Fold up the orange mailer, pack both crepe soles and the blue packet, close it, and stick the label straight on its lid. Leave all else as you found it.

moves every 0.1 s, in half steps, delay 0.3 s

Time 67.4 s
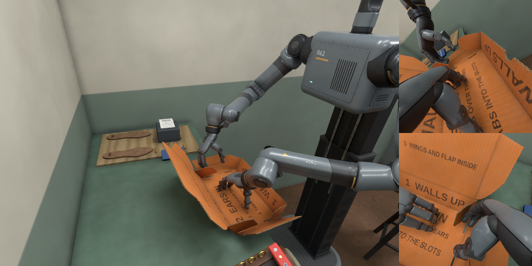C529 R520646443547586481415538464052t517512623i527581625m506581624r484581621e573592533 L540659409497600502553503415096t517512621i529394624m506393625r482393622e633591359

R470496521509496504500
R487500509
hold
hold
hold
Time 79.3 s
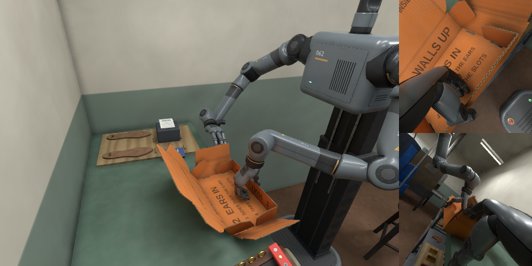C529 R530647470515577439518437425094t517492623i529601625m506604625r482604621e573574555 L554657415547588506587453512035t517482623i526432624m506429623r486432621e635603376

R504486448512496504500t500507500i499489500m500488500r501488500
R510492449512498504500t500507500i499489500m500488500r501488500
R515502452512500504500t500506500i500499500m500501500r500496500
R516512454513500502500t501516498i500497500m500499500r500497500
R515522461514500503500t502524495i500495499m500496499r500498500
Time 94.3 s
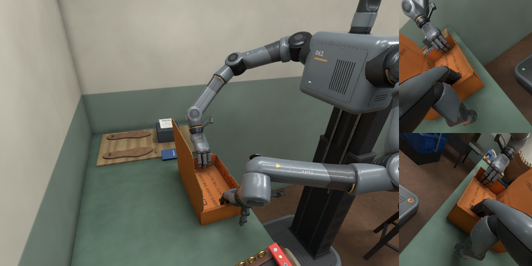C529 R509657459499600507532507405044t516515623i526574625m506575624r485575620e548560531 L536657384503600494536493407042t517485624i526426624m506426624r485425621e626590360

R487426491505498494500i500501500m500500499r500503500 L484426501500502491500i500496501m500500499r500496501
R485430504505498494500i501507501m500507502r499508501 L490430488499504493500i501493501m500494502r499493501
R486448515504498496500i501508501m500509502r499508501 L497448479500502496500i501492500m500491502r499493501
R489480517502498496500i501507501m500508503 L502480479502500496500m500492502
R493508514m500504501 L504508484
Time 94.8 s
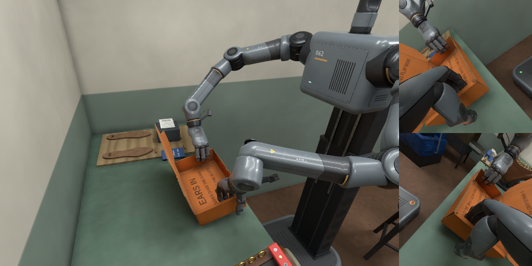C529 R506643457502599512533510406040t516515623i526571624m506571622r485573620e544551530 L532642384509599493533490406040t517485624i526427624m506430622r485426621e620585358

R496524509 L502522492r500499500
R498526504 L501526498
R502530501 L500528500
R501536503 L501534498498500499500
R497534505m500504503 L500534496m500497503
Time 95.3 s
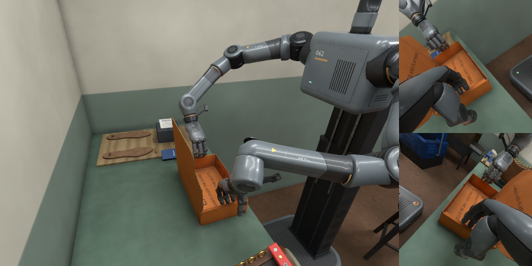C529 R505643459504599512534510407047t516515623i526578625m506577623r485578621e544552529 L533642381510599494533491406046t517485624i526422624m506423623r485422621e620584357

R496528507m500504504 L501526494m500495504
R499502506501502503500 L503502495498498499500m500493505
R507480508498506508500m500505505 L510480498499494506500m500492506
R541474512495508511500m500506504e516456562 L538474517498492513500m500493504
R577474516493508514500m500502501 L572476536496492516500
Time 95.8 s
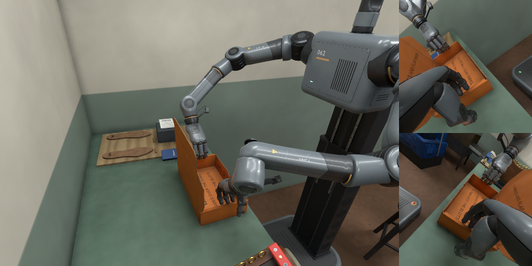C529 R505644459502600510534508406046t516515623i526578625m506575622r485578621e545553529 L533643381508600494533492406045t517485624i526422624m506426622r485422621e620584358

R600486523492508516500m500499499 L595488543496492518500m500501499
R606498524492508516500m500498498 L600498546496490518500m500503498
R603512522492510516500 L595514547496490516500
R591526514490510515500 L580528547496490516500
R564560498490512515500 L546560541497488519500
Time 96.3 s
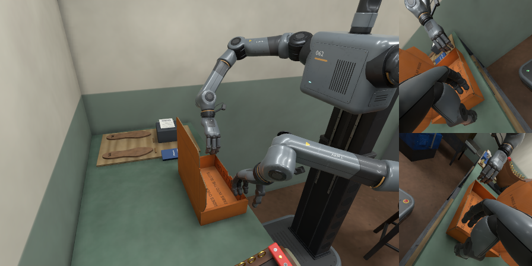C529 R522639463490599504526506404048t516515623i526578625m506579626r485578621e551543546 L548639388494599492541495409048t517485624i526422624m506419626r485422621e641589353

R535582484490512515500 L516582535497488519500e554534554
R516560486493508510500 L503562521499492511500
R503522495
hold
hold
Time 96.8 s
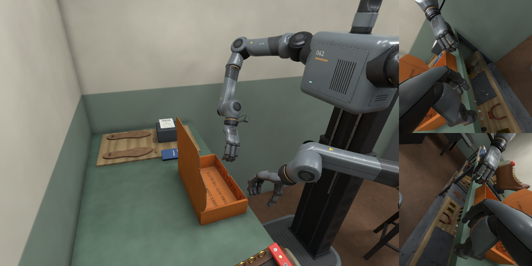C529 R540652463476597497515500401048t516515623i526578625m506579625r485578621e556545553 L562652399480597487551500414047t517485624i526422624m506421625r485422621e666594361

hold
hold
R502498501
R503498504
hold
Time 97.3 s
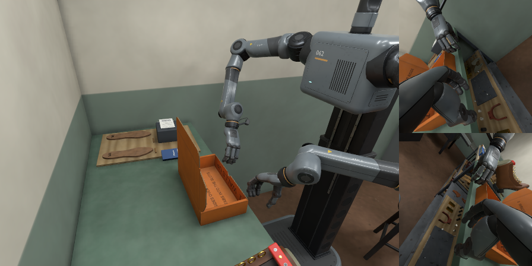C529 R540653463475597496514500401048t516515623i526578625m506579625r485578621e556547552 L562653399479597487552500415047t517485624i526422624m506421625r485422621e667595362

hold
hold
R481510506499504502500t500498501i500503500m500503500r500503500 L480508495498496504500
R462518510500510504500t500492501i501509500m500508500r499509500 L459516488497492505500
R445516495499510502500t500487500i501514500m500513500r499514500 L440512486498490504500
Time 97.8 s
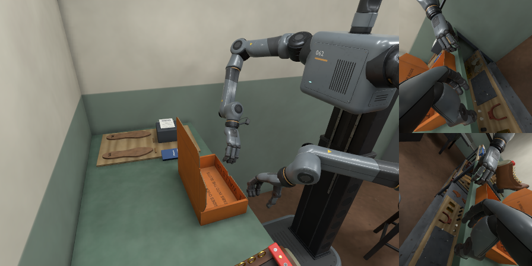C529 R540653464475597496514500401048t516515623i526578625m506579625r485578621e556546552 L562653399479597487552500415047t517485624i526422624m506421625r485422621e667595362

R429506476497510501500t500488500i501512500m500512500r499512500 L427506481502488501500
R424504469498512499500 L420502476502488501500
R423500466499512502500 L419502475501488503500
R425500467499512502500 L420502476501488503500
R426502470497512501500 L422500477502488501500
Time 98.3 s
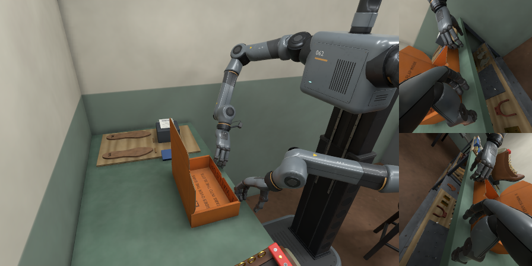C529 R524656461474596498504499400075t516501624i528592625m506592625r483592621e555553549 L545655395478596485560501420047t517485624i526422624m506421625r485422621e654599365

R426500470497510501500 L422498477502490501500
R426502470497510501500 L420500478501490503500
R426500470499512502500 L422500477501488503500
R432502470500512500500 L428500478501488503500
R442500473499508502500 L440502481499492502500
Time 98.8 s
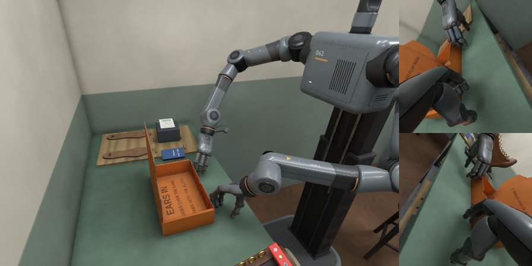C529 R503656452473596499494497400077t516500624i528593625m506593625r483593621e551560538 L523656388479596484568503427047t517485624i526422624m506421625r485422621e635598368

R457498483497508501500 L455496487500490500500
R478476500487514498500 L486466484503482495500
R496450513477520497500 L513434479505472489500e513504497
R504438522471524499500 L525420477509468487500
R507436521471524499500 L526424479509466487500
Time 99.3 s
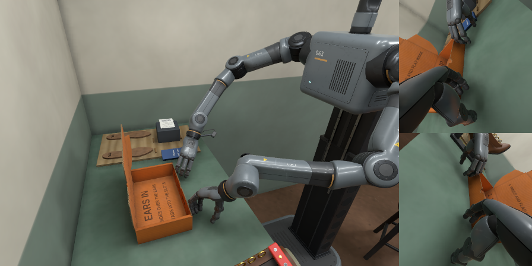C529 R489655446474597498483494402077t516500624i528593625m506593625r483593621e549563530 L509654383483597483576502436047t517485624i526422624m506421625r485422621e623595371

R503442521475524496500 L521440479507466486500
R501450521478526496500 L516458481508466488500
R500460522483530494500 L512472481507464490500
R500468522488534492500 L512482486507464490500
R500476522493534492500 L511486487506464492500
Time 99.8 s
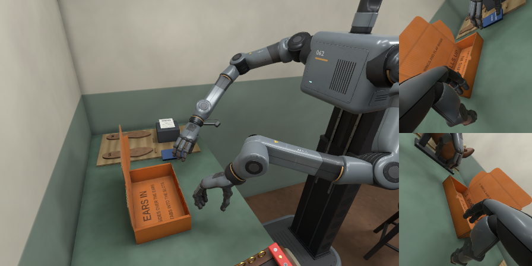C529 R490639451474595481461471413077t516500624i528593625m506593625r483593621e556562546 L516636377499599488593496463047t517485624i526422624m506421625r485422621e626596370

R499484524498534490500e479428498 L511490487506464492500
R498488526501534489500e473426487 L510490485506466492500
R496488527501536489500e481440488 L510490485506466492500
R496488527501536489500e488456492 L513486487505464494500
R495486529503534490500e492462494 L521476490506466496500
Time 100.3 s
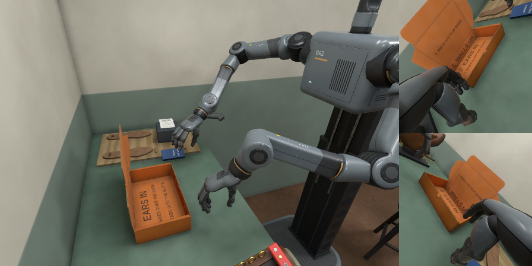C529 R490633457476595483435471430077t516500624i528593625m506593625r483593621e554549549 L519632374509599495599490493047t517485624i526422624m506421625r485422621e626597372

R487478534504532487500e492456494 L540454496505474507500
R478468540504530482500e495446493 L561434499504482520500e531506504
R463456551508524479500e496432489 L572426505504490529500
R451448558511520479500e495424479 L577424507503498535500
R450448551508522479500e496434478 L578420510500500536500
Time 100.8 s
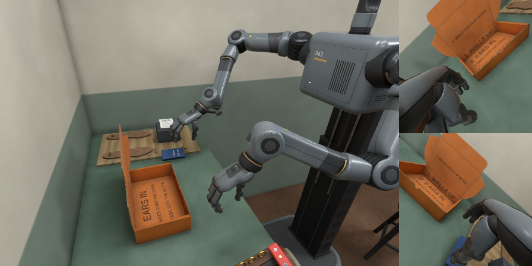C529 R487629466483598492413481455077t516500624i528593625m506593625r483593621e551536547 L526624371509600504597490522047t517485624i526422624m506421625r485422621e629600375

R456458543505528485500e498462486 L571426511500500531500
R471472530504534491500 L541454507499502520500
R482482518502536496500 L512486504
R487490509501536498500
R487494507501538498500
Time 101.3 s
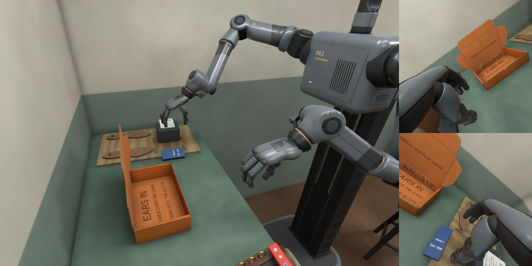C529 R475617480499600500403500476077t516500624i528593625m506593625r483593621e550519543 L544603373479598505595520525047t517485624i526422624m506421625r485422621e653606379

R489490508500536500500
R492488512502536501500
R492490512502536501500
R490490511500536500500e489494477
R490490511500536500500
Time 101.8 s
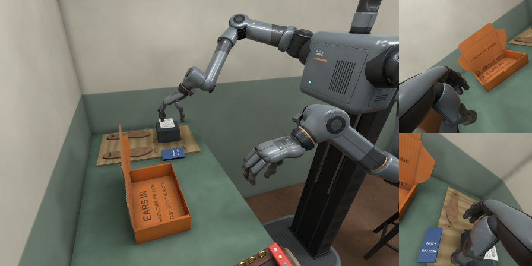C529 R472614483501600501401501511077t516500624i528593625m506593625r483593621e549519540 L544603373478597505595520524047t517485624i526422624m506421625r485422621e656606379

R489490508502536501500
R489490508502536501500
R492490512500536500500
R492490512500536500500
R490490511502536501500
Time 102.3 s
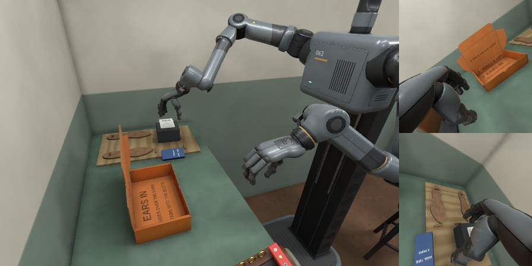C529 R469611486501600501411500545077t516500624i528593625m506593625r483593621e546518535 L544603373478597505595520524047t517485624i526422624m506421625r485422621e656606379

R490490511502536501500
R490490511500536500500e490500470
R491490509500536500500
R491488509500536500500
R490490511500536500500
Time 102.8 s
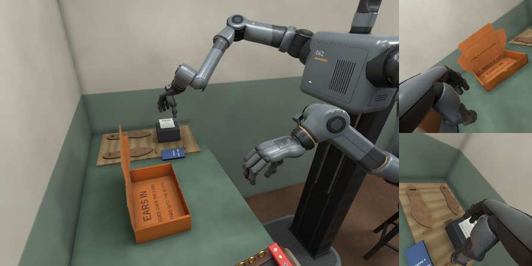C529 R467608490501600501431500573077t516500624i528593625m506593625r483593621e544519529 L544603374478597505595520524047t517485624i526422624m506421625r485422621e656606379

R489490513500536500500
R490490511502536501500
R491492509503534499500
R496494504501520498500
R499498502500506500500
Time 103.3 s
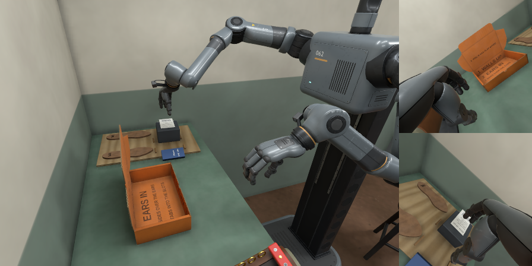C529 R464605493500600500461500592077t516500624i528593625m506593625r483593621e541521521 L544603374478597505595520524047t517485624i526422624m506421625r485422621e655606379

hold
hold
hold
hold
B503500500
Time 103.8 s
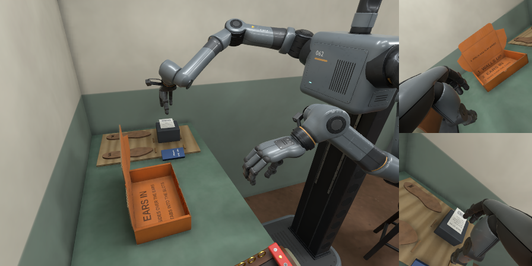C529 R463604493501600501473499596077t516500624i528593625m506593625r483593621e540523517 L545603373478597505595520524047t517485624i526422624m506421625r485422621e655606379

B512500500
B525500501
B538500501
B548500501
B555500500
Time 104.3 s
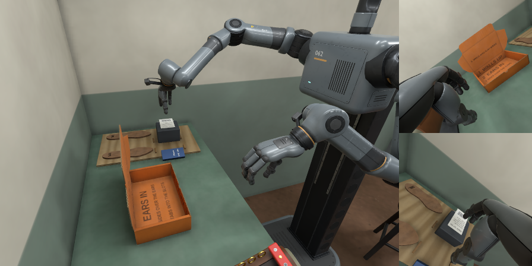C529 R459603492500600501472499596077t516500624i528593625m506593625r483593621e535523516 L541602372477597505595521524047t517485624i526422624m506421625r485422621e651606377

B557500500
L502498501 B557500500
B553500501
B546500501
B536500500
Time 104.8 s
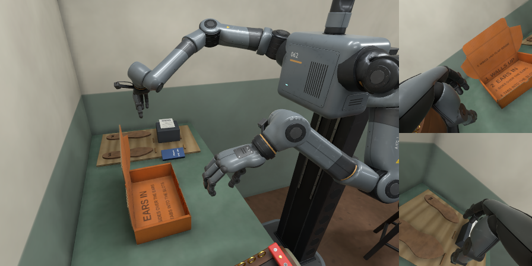C529 R432605482501600501472499596077t516500624i528593625m506593625r483593621e513523508 L514603362478597505595520524047t517485624i526422624m506421625r485422621e629606369

B524500500
B511500500
hold
hold
hold
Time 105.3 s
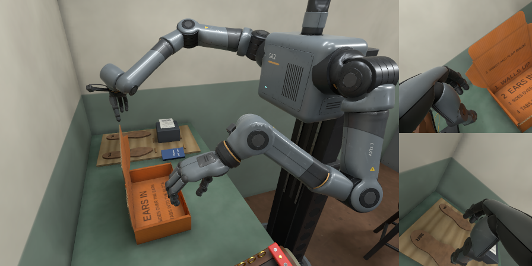C529 R412605475501600501472499596077t516500624i528593625m506593625r483593621e491523499 L495603355478597505595520524047t517485624i526422624m506421625r485422621e607606361

hold
hold
R496504498 L496504498
R502510501e500512500 L502510501e500512500
R504524502e500528500 L504524502e500528500
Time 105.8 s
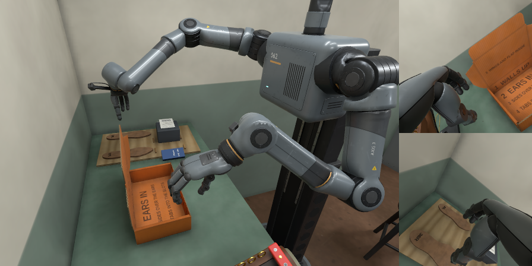C529 R414604475501600501472499596077t516500624i528593625m506593625r483593621e491523499 L496603356478597505595520524047t517485624i526422624m506421625r485422621e607606361

R502540501e500540500 L502540501e502538501
R498552499e499546497 L498552499e505542503
R498552499e498546499 L498550499e505542503
R500542500e500542500 L500542500e502540501
R502538501e500538500 L502538501e500540500
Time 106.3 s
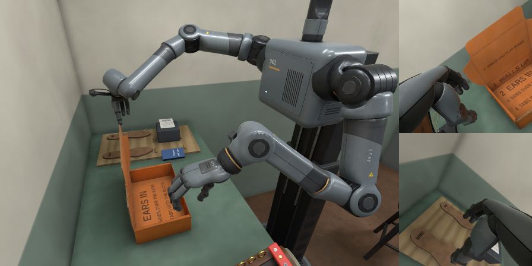C529 R414613475501600501472499596077t516500624i528593625m506593625r483593621e491531499 L496611356478597505595520524047t517485624i526422624m506421625r485422621e608613362

R502538501e500540500 L502538501e500540500
R503536499e500538500 L502538501e498540499
R500538500e500538500 L500538500e498540499
R500534500e501536503 L500532500e496540498
R500520500e501528503 L500520500e493532496
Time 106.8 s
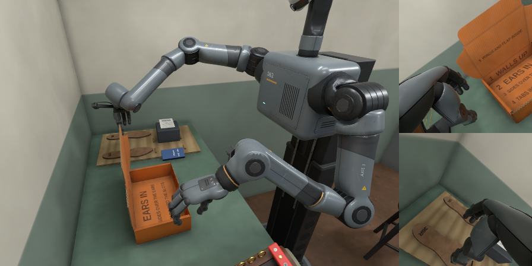C529 R414623475501600501472499596077t516500624i528593625m506593625r483593621e491541499 L496622356478597505595521524047t517485624i526422624m506421625r485422621e608622362

L500506500
hold
hold
hold
hold
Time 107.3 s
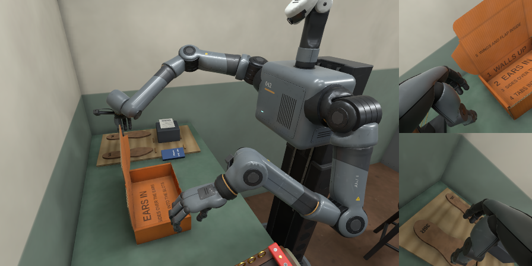C529 R414629475501600501472499596077t516500624i528593625m506593625r483593621e491548500 L496627356478597505595520524047t517485624i526422624m506421625r485422621e607631361

hold
Rt501498500i500504500m500502500r500494500
Rt501493499i501508499m500506500r502472493
Rt501489499i501511499m500511500r504452471
Rt500489498i501506500m500511500r503456454
Ri500504500m500508500r501475454
Ri500502499
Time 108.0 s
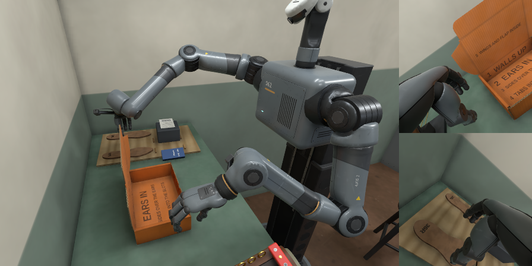C529 R414629475501600501472499596085t517496623i528598625m506597625r485576618e491548500 L496627356478597505595520524047t517485624i526422624m506421625r485422621e607631361

hold
Rr500500497
hold
Li500499501
Lt500505501i501494502m500497501r500503499
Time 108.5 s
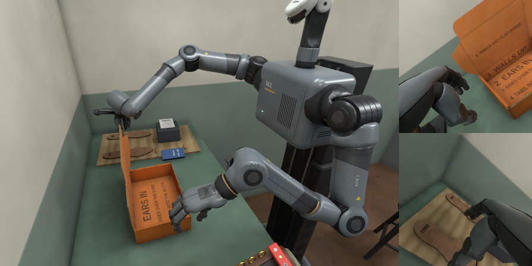C529 R414629475501600501472499596096t517487622i529602625m506607625r487540567e491548500 L496627356478597505595520524047t517485624i526422624m506421625r485422621e607631361

Lt500514501i501484502m500488501r502520490
Lt500521500i502480500m500479501r503535471
Lt500522498i502482498m500476499r502534455
Lt500515497i501487497m500482499r501519460
Lr500505476
Lm500497499r500499490
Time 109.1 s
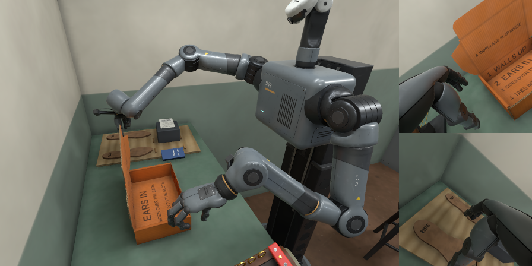C529 R414629475501600501472499596096t517487622i529602625m506607625r487540567e491548500 L496628356478597505595520524080t516502625i528403626m506406626r487449603e607631361

Lr500500495
Lr500500496
Lr500500498
hold
hold
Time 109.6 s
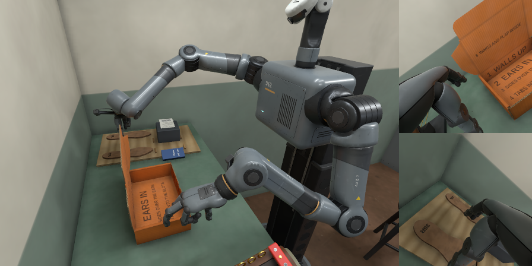C529 R414629475501600501472499596096t517487622i529602625m506607625r487540567e491548500 L496628356478597505595520524096t516513622i529395624m506393624r487460568e607631361

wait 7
R504542504500502500500t500507502i500501500m500499500
R507586508500504500500t500511502i500495500m500493500
R505604507500504500500i499491500m500488500
R500598504t500507501i500496500m500489500e496556476
R501582503t500504500i500497500m500496500e499544475
R502562501t500499500i500501500
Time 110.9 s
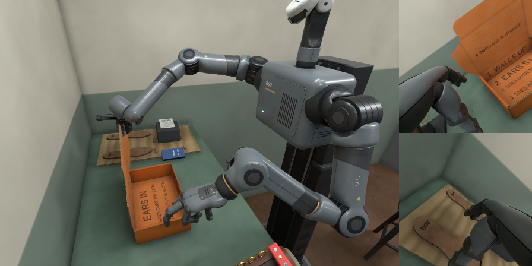C529 R415638476501600501474499596095t517492623i529601625m506605625r487540567e491553499 L496627356478597505595521524096t516513622i529395624m506393624r487460567e607631361

R503532499t500506501i500496500m500498500r500500498
Rt500501500i500500499m500498500r500500499
Rt500504500i501500500m500496500
R499510502t500512501i500497501m500492500r500500498
Rt501522500i499491501m500487500r500500497
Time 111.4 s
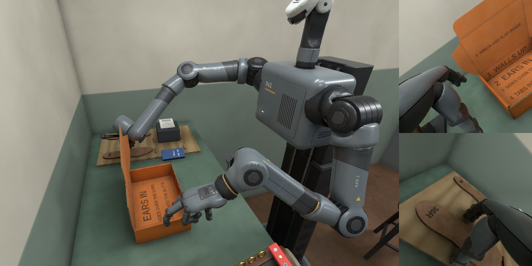C529 R415657476500600502474499597079t517499624i528593625m506596624r487540566e490565493 L497627356478597505595521524096t516513622i529395624m506393624r487460567e607631361

Rt501521500m500489500
Rt501516500r500500497
Rt501509499i500495499m500496500r500500497
Rt501509499i500495500m500495500
Rt501511498i500493499m500493499r500500497
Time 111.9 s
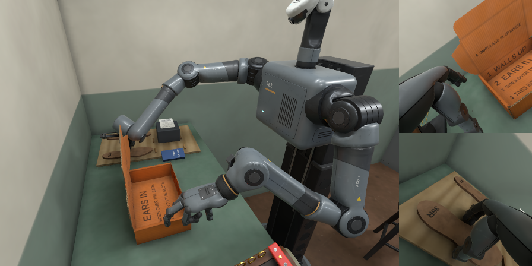C529 R415657476500600500474500597060t517511624i527588626m506585624r487540563e490564493 L497627355478597505595521524096t516513622i529395624m506393624r487460567e607631361

Rt501513498i500493499m500492499
Rt501514498i499492499m500491499r500501497
Rt501515499m500490499
Rm500490499
R503504504i500495500m500490499r500501499
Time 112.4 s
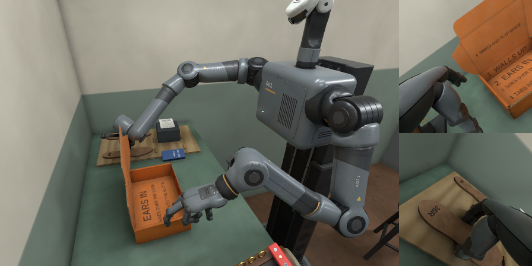C529 R415657476500600500474500597055t517512623i527582624m506583624r487541559e490565493 L497627356478597505595521524096t516513622i529395624m506393624r487460567e607631361

R504494502
R502482501
R499466502t500516498r500501499
R500470500
R501484498
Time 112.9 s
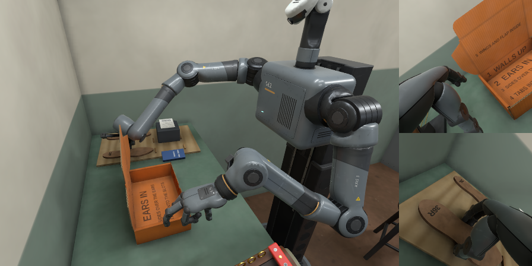C529 R415656477501600501474500597053t517512624i527581624m506582624r487542557e490564494 L496628356478597505595520524096t516513622i529395624m506393624r487460567e607631361

hold
hold
R500492500
R502454501
R502414501
